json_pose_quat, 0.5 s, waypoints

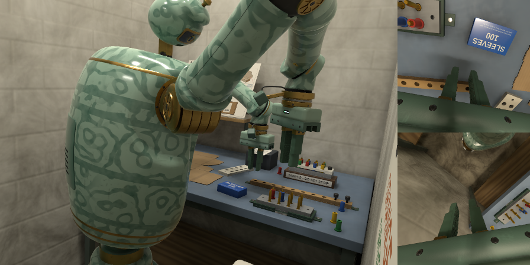R 313 -289 1030, -1 0 -100, -1 100 0, 19. L 469 72 896, 1 0 -100, -49 87 -1, 19. Base. Camera -148 -834 1203, 39 90 -18, 92 -39 7
{"right": {"position": [0.313, -0.289, 1.030], "rotation": [0.004, 0.003, -1.000, -0.002], "gripper": 0.019}, "left": {"position": [0.469, 0.072, 0.896], "rotation": [0.003, -0.252, 0.968, -0.002], "gripper": 0.019}, "base": [0.000, 0.000, 0.000]}

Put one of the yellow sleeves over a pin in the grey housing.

{"right": {"position": [0.313, -0.288, 1.030], "rotation": [0.004, 0.003, -1.000, -0.001]}, "left": {"position": [0.431, 0.270, 0.895], "rotation": [0.002, -0.174, 0.985, 0.004]}}
